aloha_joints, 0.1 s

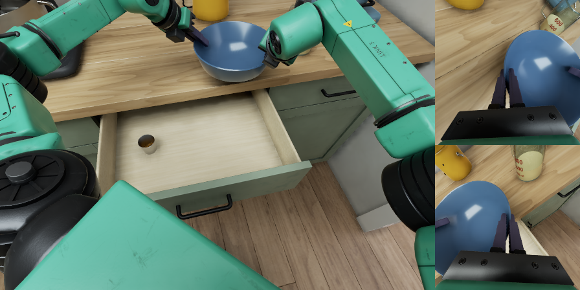R joints 83 -11 -69 44 -132 58 55, 618 193 1008, 64 33 -69, 14 -94 -31, 5. L joints 71 79 -68 78 -82 51 10, 583 389 1001, 66 -15 -74, 15 -93 32, 5. Torso joints 746. Camera 115 41 1364, 45 29 -85, 54 -84 0
[1.235, 1.375, -1.189, 1.357, -1.430, 0.893, 0.171, 0.07, 1.452, -0.187, -1.211, 0.768, -2.297, 1.015, 0.959, 0.06, 0.746]

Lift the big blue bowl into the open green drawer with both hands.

[1.220, 1.469, -1.193, 1.520, -1.474, 0.868, 0.295, 0.00, 1.421, -0.045, -1.228, 1.004, -2.276, 1.050, 0.991, 0.02, 0.746]
